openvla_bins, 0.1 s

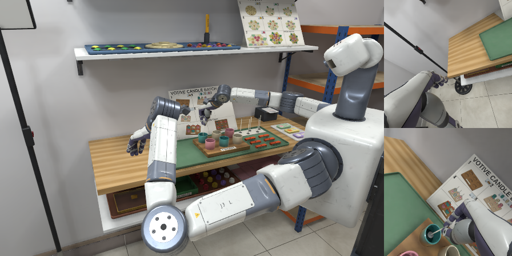R 66 -28 1441, -6 90 43, -65 -36 67, 0, tips 15 41 124, 16 55 125, 7 43 71, -10 40 63, -21 39 58. L -144 98 889, -1 92 39, 73 28 -63, 96, tips 15 12 123, 21 -106 124, 4 -106 125, -12 -107 122, -28 -104 102. Base. Camera 675, 2 -92 -39

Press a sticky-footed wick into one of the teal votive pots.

128 134 130 128 128 128 0 128 128 128 128 128 128 128 128 128 128 128 128 128 128 128 128 128 128 128 128 128 255 128 128 128 128 128 128 128 128 128 128 128 128 128 128 128 128 128 128
